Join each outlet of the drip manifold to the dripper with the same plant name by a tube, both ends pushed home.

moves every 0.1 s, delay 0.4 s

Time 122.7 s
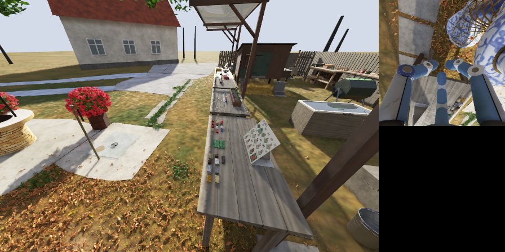C533 R621625237499600499408500538017t500483647i514508646m486508646e546542213 E522533

hold
hold
hold
hold
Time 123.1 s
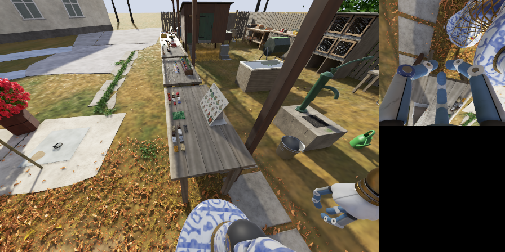C544 R610621279500600499400500504017t500483647i514508646m486508646e548537232 E502544

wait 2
E508501
E529504
E560508
E593512
E622516
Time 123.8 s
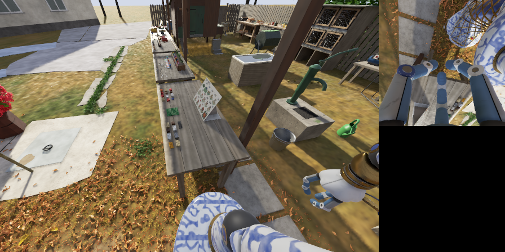C545 R609621283500600499400500501017t500483647i514508646m486508646e548537233 E500545

E642519
E653521
E652521
E641519
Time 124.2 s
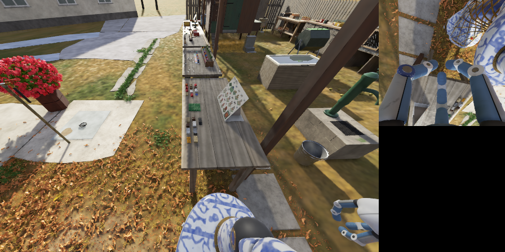C547 R619620253499600499404500527017t500483647i514508646m486508646e548536221 E515547

E620516
E590512
E555507
hold
